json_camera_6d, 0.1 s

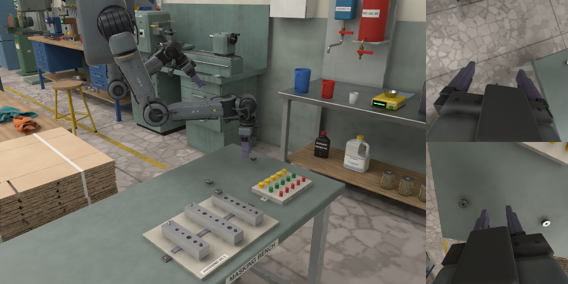R 140 43 1489, 2 92 39, -29 37 -88, 40. L -79 -314 1870, 56 69 46, 28 37 -89, 94. Base. Camera 1526, -2 -92 -39
{"right": {"position": [0.140, 0.043, 1.489], "rotation": [0.957, 0.098, -0.273, -0.290, 0.374, -0.881], "gripper": 0.040}, "left": {"position": [-0.079, -0.314, 1.870], "rotation": [0.782, -0.623, -0.018, 0.277, 0.374, -0.885], "gripper": 0.094}, "base": [0.000, 0.000, 0.000]}

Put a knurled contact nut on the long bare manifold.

{"right": {"position": [0.164, 0.027, 1.542], "rotation": [0.999, -0.028, 0.024, 0.033, 0.392, -0.919], "gripper": 0.040}, "left": {"position": [-0.079, -0.314, 1.870], "rotation": [0.782, -0.622, -0.018, 0.276, 0.373, -0.886], "gripper": 0.094}, "base": [0.000, 0.000, 0.000]}
